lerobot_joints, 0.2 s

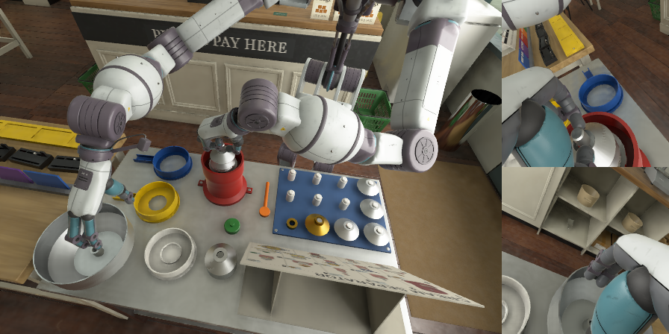R joints 69 44 -39 81 -135 65 -160, 875 -382 157, 0 0 -100, 100 3 0, 107, tips 21 -6 153, 30 121 154, 6 121 155. L joints 70 9 -56 98 63 -81 -9, 578 -227 184, -15 0 -99, -16 99 3, 12, tips 24 -35 133, 26 -80 135, 9 -55 83. Torso joints 487. Camera 1017 26 712, -60 -22 -77, -37 93 3
{"right_j1.pos": 68.8, "right_j2.pos": 44.1, "right_j3.pos": -39.3, "right_j4.pos": 80.9, "right_j5.pos": -134.6, "right_j6.pos": 65.3, "right_j7.pos": -160.1, "right_grip.pos": 90, "right_thumb_x.pos": 20.8, "right_thumb_y.pos": -5.8, "right_thumb_z.pos": 153.1, "right_index_x.pos": 30.3, "right_index_y.pos": 121.2, "right_index_z.pos": 154.4, "right_middle_x.pos": 5.8, "right_middle_y.pos": 121.2, "right_middle_z.pos": 154.6, "left_j1.pos": 70.2, "left_j2.pos": 9.1, "left_j3.pos": -56.2, "left_j4.pos": 98.2, "left_j5.pos": 63.1, "left_j6.pos": -81.3, "left_j7.pos": -8.8, "left_grip.pos": 10, "left_thumb_x.pos": 24.1, "left_thumb_y.pos": -34.7, "left_thumb_z.pos": 133.4, "left_index_x.pos": 26.0, "left_index_y.pos": -79.7, "left_index_z.pos": 135.1, "left_middle_x.pos": 8.7, "left_middle_y.pos": -54.9, "left_middle_z.pos": 82.8, "t1.pos": 486.8}

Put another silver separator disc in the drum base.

{"right_j1.pos": 68.8, "right_j2.pos": 44.1, "right_j3.pos": -39.3, "right_j4.pos": 80.9, "right_j5.pos": -134.5, "right_j6.pos": 65.3, "right_j7.pos": -160.1, "right_grip.pos": 90, "right_thumb_x.pos": 20.9, "right_thumb_y.pos": -5.7, "right_thumb_z.pos": 153.1, "right_index_x.pos": 30.2, "right_index_y.pos": 121.2, "right_index_z.pos": 154.4, "right_middle_x.pos": 5.9, "right_middle_y.pos": 121.4, "right_middle_z.pos": 154.6, "left_j1.pos": 69.0, "left_j2.pos": 9.3, "left_j3.pos": -56.8, "left_j4.pos": 97.4, "left_j5.pos": 62.4, "left_j6.pos": -80.0, "left_j7.pos": -9.9, "left_grip.pos": 7, "left_thumb_x.pos": 24.2, "left_thumb_y.pos": -36.9, "left_thumb_z.pos": 132.2, "left_index_x.pos": 26.1, "left_index_y.pos": -76.6, "left_index_z.pos": 133.7, "left_middle_x.pos": 8.7, "left_middle_y.pos": -54.9, "left_middle_z.pos": 83.0, "t1.pos": 486.7}
